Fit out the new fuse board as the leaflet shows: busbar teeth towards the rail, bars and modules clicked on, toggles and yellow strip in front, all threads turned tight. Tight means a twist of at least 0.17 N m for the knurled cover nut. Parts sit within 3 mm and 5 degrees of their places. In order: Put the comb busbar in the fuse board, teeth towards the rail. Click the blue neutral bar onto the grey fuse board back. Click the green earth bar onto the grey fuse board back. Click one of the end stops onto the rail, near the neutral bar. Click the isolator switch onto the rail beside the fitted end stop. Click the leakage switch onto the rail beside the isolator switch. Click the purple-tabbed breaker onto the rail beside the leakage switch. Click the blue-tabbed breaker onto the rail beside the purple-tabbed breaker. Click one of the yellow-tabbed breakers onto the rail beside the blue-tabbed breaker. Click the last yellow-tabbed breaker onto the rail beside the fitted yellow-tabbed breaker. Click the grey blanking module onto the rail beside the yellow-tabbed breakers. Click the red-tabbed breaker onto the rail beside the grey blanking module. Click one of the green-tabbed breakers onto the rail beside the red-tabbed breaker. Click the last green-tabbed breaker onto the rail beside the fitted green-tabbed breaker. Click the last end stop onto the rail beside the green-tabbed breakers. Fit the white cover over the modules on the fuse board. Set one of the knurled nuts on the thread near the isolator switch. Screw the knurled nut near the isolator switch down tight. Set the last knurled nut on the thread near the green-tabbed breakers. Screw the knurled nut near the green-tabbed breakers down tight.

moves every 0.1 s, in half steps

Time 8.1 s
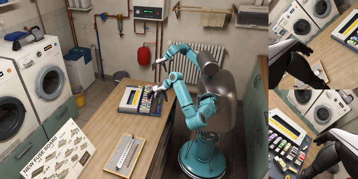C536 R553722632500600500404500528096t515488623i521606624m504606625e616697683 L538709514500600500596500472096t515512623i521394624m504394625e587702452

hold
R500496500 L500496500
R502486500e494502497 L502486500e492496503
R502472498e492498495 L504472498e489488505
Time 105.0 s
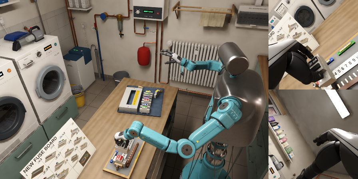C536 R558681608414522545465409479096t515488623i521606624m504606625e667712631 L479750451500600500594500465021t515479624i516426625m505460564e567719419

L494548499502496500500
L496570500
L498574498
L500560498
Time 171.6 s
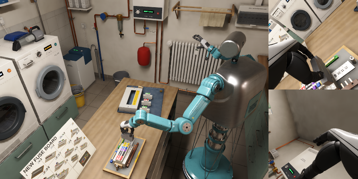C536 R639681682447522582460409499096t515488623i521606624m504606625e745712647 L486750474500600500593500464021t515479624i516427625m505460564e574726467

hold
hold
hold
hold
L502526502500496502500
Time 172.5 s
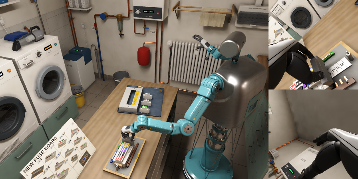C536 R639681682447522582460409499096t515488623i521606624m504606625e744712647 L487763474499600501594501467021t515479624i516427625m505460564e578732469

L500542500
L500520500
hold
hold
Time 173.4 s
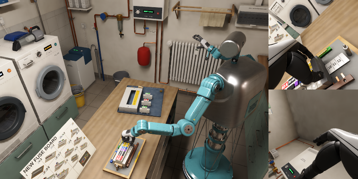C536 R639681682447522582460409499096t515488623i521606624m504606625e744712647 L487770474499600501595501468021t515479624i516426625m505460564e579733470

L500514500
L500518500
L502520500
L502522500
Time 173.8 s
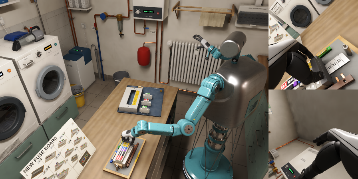C536 R639681682447522582460409499096t515488623i521606624m504606625e745712647 L487771474498600501595502468021t515480624i516427625m505460564e579734471

L502522498
L502522498
L502522500500500498500
L502520500
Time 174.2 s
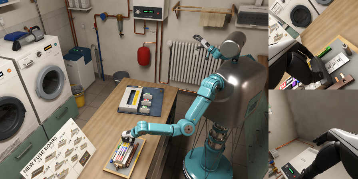C536 R639681682447522582460409499096t515488623i521606624m504606625e745712647 L486772474498600501595502468022t515480624i516428625m505460564e579734471

L502508498
L502500498
hold
L502500500
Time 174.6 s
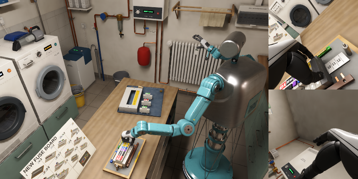C536 R638681682447522582460409499096t515488623i521606624m504606625e744712647 L486772474499600501595501468021t515480624i516427625m505460564e579734471

hold
hold
Lt504467489i504532488
L502498498t501488498i501512498
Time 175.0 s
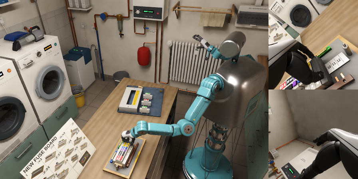C536 R638681682447522582460409499096t515488623i521606624m504606625e744712647 L486772473499600501595501468022t517480624i522427625m505460564e579734471

L502496500t499500500i499500500
L502492500t497501500i494499500
L502466500t499502500i498499500
L500436504t500502500i499499500
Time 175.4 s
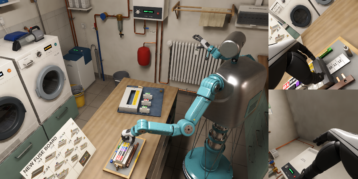C536 R638681682447522582460409499096t515488623i521606624m504606625e745712647 L487767474499600501595501468025t515482624i517424625m505460564e579733470

L504420523t500506500i499496500m500500502
L507418545500498500500t500508500i499493500m501499505
L510422574t500506500i499495500m501499506
L513430598500498498500t500502500m501499506
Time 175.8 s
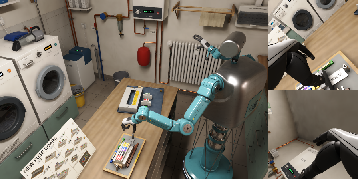C536 R639681682447522582460409499096t515488623i521606624m504606625e744712647 L489750486499600500595501469035t515489624i516419625m506459569e577731469

L518440611500496498500m500498505
L520448615m500498504
L523458619502498500500m500498503e472500535
L525466621502496500500
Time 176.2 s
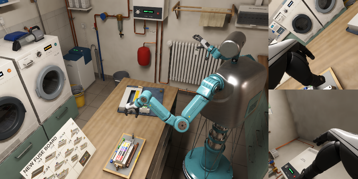C536 R639681682447522582460409499096t515488623i521606624m504606625e744712647 L493739511499600500596501472036t515489624i516418625m506457574e571730475

L529476624
L531486624500498498500
L533496622500496498500
L535504623
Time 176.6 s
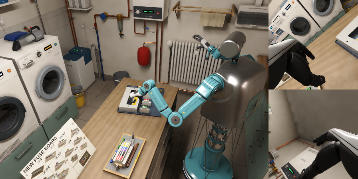C536 R639681682447522582460409499096t515488623i521606624m504606625e744712647 L500737537499600500597500475036t515489624i516418625m506456574e565729485

L539516623502498500500
L539526619502496500500
L542536617
L542542613500498498500
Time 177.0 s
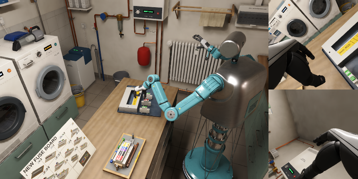C536 R639681682447522582460409499096t515488623i521606624m504606625e744712647 L509743563500600500597500477036t515489624i516418625m506456574e563733501

L542550609500496498500
L543556605
L542558597502498500500
L537556585
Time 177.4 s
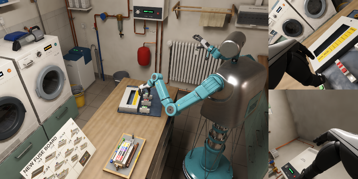C536 R639681682447522582460409499096t515488623i521606624m504606625e744712647 L518755584500600500598500480036t515489624i516418625m506456574e567737517

L529548566500498500500
L521536547
L511520525
hold
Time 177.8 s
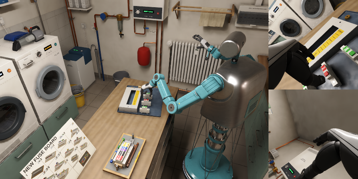C536 R639681682447522582460409499096t515488623i521606624m504606625e744712647 L522761593500600499598500481036t515489624i516418625m506456574e571739525

L500500500
hold
L500506498i500499500
L500536498
L502566498502498502500
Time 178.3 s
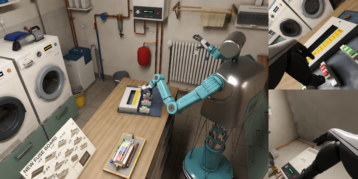C536 R639681682447522582460409499096t515488623i521606624m504606625e744712647 L522764593500600500598500481037t515489624i516418625m506456574e572740524

L502570498
L502554498
L502530500
hold
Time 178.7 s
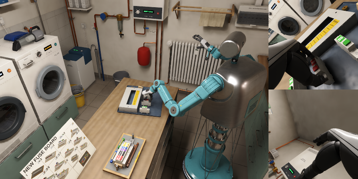C536 R639681682447522582460409499096t515488623i521606624m504606625e744712647 L523776593500600500598501481037t515489624i515418625m506456574e576743522

hold
L500500500
Lt501497500i500503500
L498500500500500498500t501495500i500505500
L498498502
Lt500496500i500505500
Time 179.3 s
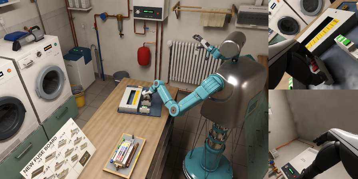C536 R639681682447522582460409499096t515488623i521606624m504606625e744712647 L522776593500600501598500481031t515485624i516422625m506456574e576743522

L500500500498500500500t500496500i500505500
Li500505500
Lt500496500i500505500
Lt500492499i500508499
Lt502475494i503525493m500500497
Lt504460486i506539484
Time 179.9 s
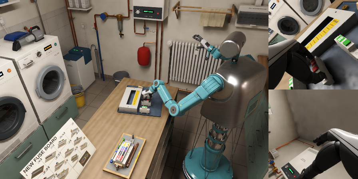C536 R639681682447522582460409499096t515488623i521606624m504606625e744712647 L522776593500600500598500481025t515481624i515427625m506456574e575743522

Lt504456483i506542481m500500497
Lt504457483m499504493
Lm499503493
hold
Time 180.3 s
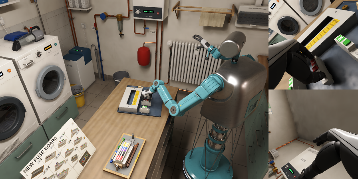C536 R639681682447522582460409499096t515488623i521606624m504606625e744712647 L522776593500600500598500481022t515480624i516427625m506459567e575743522

hold
hold
hold
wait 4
L500470500
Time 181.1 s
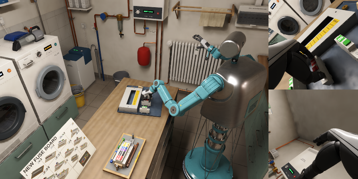C536 R639681682447522582460409499096t515488623i521606624m504606625e744712647 L522775593500600499598499481021t515480624i516427625m505459564e575743522

L500440500
L500412502
L498402496
L491412473500502500500e469476493
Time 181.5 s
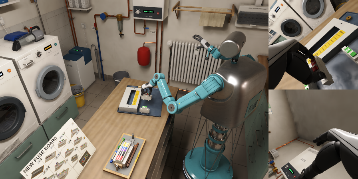C536 R639681682447522582460409499096t515488623i521606624m504606625e744712647 L522757592500600500598500481021t515480624i517427625m505459564e572739525

L484432444e470482463
L474458411500504500500
L468478388500504498500
L465490379500504498500
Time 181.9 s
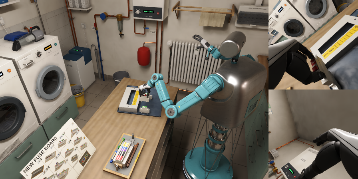C536 R638681682447522582460409499096t515488623i521606624m504606625e745712647 L516749572500600501598500479021t515480624i517427625m505459564e567737512

L465494379500506500500
L465496379498506500500
L465496379498506500500
L465498379
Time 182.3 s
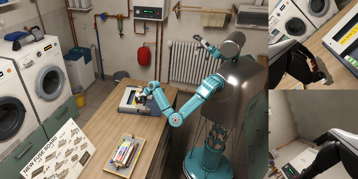C536 R638681682447522582460409499096t515488623i521606624m504606625e745712647 L508748546500600500597500474021t515480624i517427625m505459564e569736490

L465498379500504500500
L465500379500506500500
L465502379498506500500
L465502379498504500500
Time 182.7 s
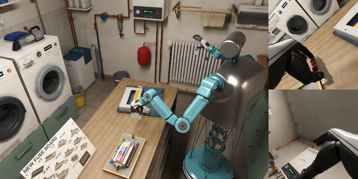C536 R639681682447522582460409499096t515488623i521606624m504606625e745712647 L501748520501600500595499470021t515480624i517427625m505459564e574733475

L465502379500504500500
L465504377500504502500
L467506380498504502500
L468508388498504500500
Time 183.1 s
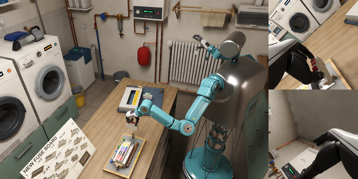C536 R639681682447522582460409499096t515488623i521606624m504606625e745712647 L493749494500600501594500467021t515480624i517427625m505459564e578730467

L471506400498504500500
L476506421498504500500
L482504442
L492502467
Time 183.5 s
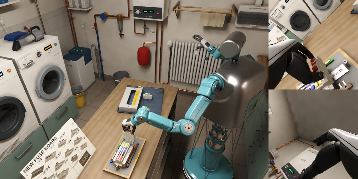C536 R638681682447522582460409499096t515488623i521606624m504606625e745712647 L488751478501600500593499464021t514480624i517427625m505459564e577726464

L497500490500500502500
hold
hold
L500522502498496500500
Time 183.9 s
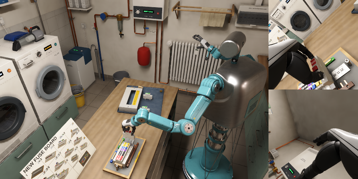C536 R639681682447522582460409499096t515488623i521606624m504606625e744712647 L488751478500600500593500464021t515480624i517427625m505459564e577726464

L502548504498494500500
L502566504500494500500
L500570502
L500560500
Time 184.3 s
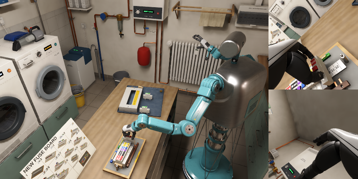C536 R638681682447522582460409499096t515488623i521606624m504606625e744712647 L488765478500600500595500468021t515480624i517427625m505459564e580731466

L500540500
L502518500
L500504500
hold
hold
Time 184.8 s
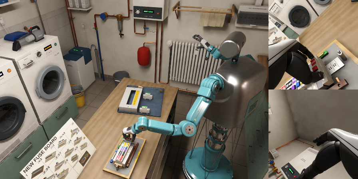C536 R638681682447522582460409499096t515488623i521606624m504606625e744712647 L488769478500600500595500468021t515480624i517427625m505459564e581732467

L500500498
L498504496
L498508496
L498510498
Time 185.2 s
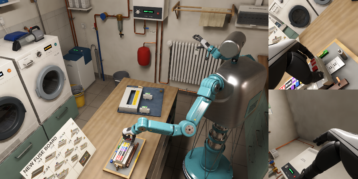C536 R638681682447522582460409499096t515488623i521606624m504606625e744712647 L488770478500600500595500468021t514480624i517427625m505459564e580732467

L500514500
L500516500
L500520500
L500522500
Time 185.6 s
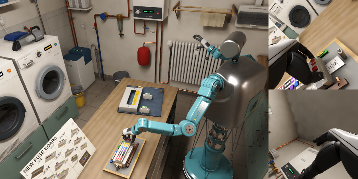C536 R639681682447522582460409499096t515488623i521606624m504606625e745712647 L488771478499600500595501468022t514480624i517427625m505459564e581733468

L502522500
L502522500
hold
hold
L500508498
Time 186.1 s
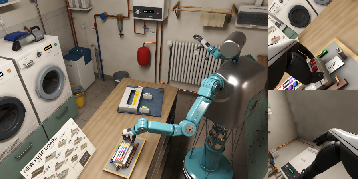C536 R639681682447522582460409499096t515488623i521606624m504606625e744712647 L488772478499600500595501468022t514480624i517427625m505459564e581733468

L500500498
hold
L502500500
L502500500
